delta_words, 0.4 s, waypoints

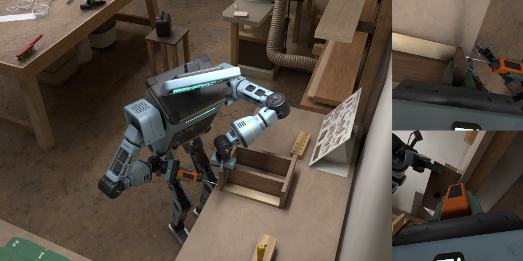R -116 1525 1312, 90 -2 -44, -27 77 -58, 42. L 59 1442 1233, 0 100 0, -92 0 40, 18. Base. Camera 2312, -3 68 73, 100 5 0

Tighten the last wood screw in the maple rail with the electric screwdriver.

R right 3 up 1 near 1 tipaway 0 close 10 L right 0 tipaway 0 close 18 B500500500
